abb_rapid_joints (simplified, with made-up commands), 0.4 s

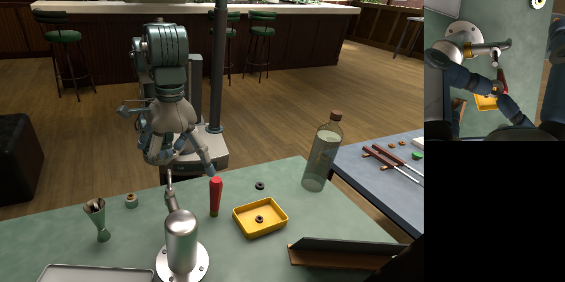R joints 38 -48 -2 82 3 100 -134, 488 -47 1182, 0 1 -100, -79 62 1, 15, tips 0 -16 127, 102 0 153, 0 18 127, -102 0 153. Torso joints 583. Base. Camera 987 -54 1556, -82 16 -55, 17 98 4
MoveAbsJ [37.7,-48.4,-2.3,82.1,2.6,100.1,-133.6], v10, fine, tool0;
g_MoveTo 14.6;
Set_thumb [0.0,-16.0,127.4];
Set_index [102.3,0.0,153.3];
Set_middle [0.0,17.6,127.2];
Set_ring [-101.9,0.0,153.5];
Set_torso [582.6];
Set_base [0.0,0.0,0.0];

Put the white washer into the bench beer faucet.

MoveAbsJ [41.0,-49.2,-3.3,90.9,-3.9,92.2,-132.5], v100, fine, tool0;
g_MoveTo 0.0;
Set_thumb [0.0,-14.8,125.9];
Set_index [101.9,0.0,153.5];
Set_middle [0.0,14.7,125.0];
Set_ring [-101.6,0.0,153.6];
Set_base [0.1,0.0,0.0];
